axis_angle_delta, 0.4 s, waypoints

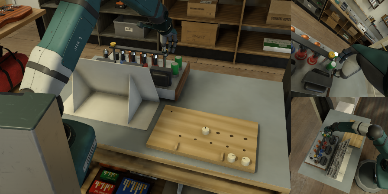R 673 -269 203, 0 0 -100, 91 -42 0, 33, tips 15 23 124, 24 71 125, 6 72 125. Base. Camera -436 -345 767, 80 13 -59, 14 -99 -3

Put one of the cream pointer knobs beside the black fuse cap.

position: -12.4 -6.8 -1.6; rotation: -0.10 -0.14 -0.99 10.9; gripper: 3.6; thumb: 0.0 -0.1 0.0; index: 0.0 0.1 0.0; middle: 0.0 0.1 0.0
base: 0.0 0.0 0.0
